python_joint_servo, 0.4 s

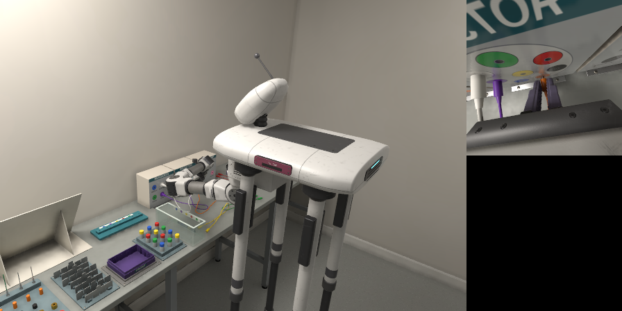R joints -12 77 90 90 138 83 100, 822 -311 59, 57 0 -82, -1 -100 -1, 12. Torso joints 673. Base. Camera -475 1049 966, 55 -76 -35, -80 -60 6
arm.servo_j([-0.203, 1.336, 1.571, 1.573, 2.404, 1.454, 1.751])
arm.gripper.move(0.012)
torso.move(0.673)
base.move(0.000, 0.000, 0.000)

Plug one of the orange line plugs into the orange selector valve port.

arm.servo_j([-0.194, 1.341, 1.570, 1.532, 2.405, 1.425, 1.772])
arm.gripper.move(0.000)
